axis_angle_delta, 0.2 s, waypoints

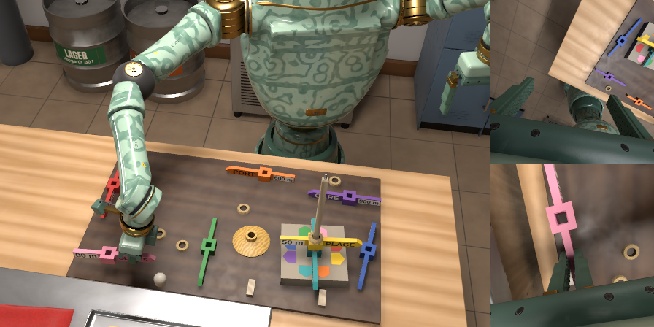R 585 -489 863, -3 -21 -98, -98 18 0, 9. L 481 240 1153, 0 0 -100, 0 -100 0, 110. Base. Camera 1270 -294 1890, -67 6 -74, 9 100 -1

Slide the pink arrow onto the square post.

right position: -0.6 4.7 3.4; rotation: 0.00 0.00 1.00 10.0; gripper: 0.0
left position: 0.0 0.0 0.0
base: 0.0 0.0 0.0
